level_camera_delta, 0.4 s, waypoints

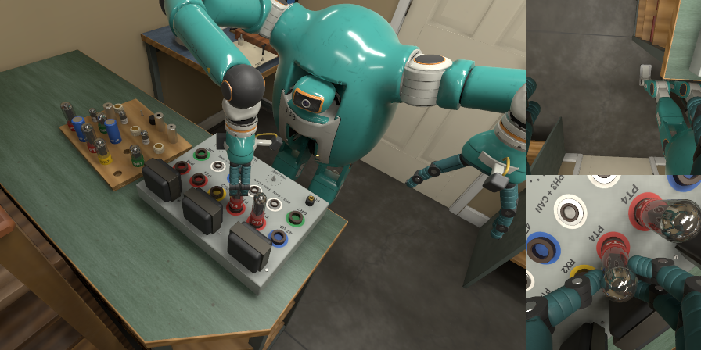R -2 505 444, 0 100 -4, 12 -4 -99, 18, tips 0 -16 144, 12 21 146, -12 19 146. L 376 377 320, 0 100 0, -79 0 61, 126, tips 0 75 145, 12 -74 147, -12 -74 147. Base. Camera 650, 8 73 68, 99 -11 0

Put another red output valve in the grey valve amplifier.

R500516500501500500485t500526487i500477491m500480492 L500500499 B500500500
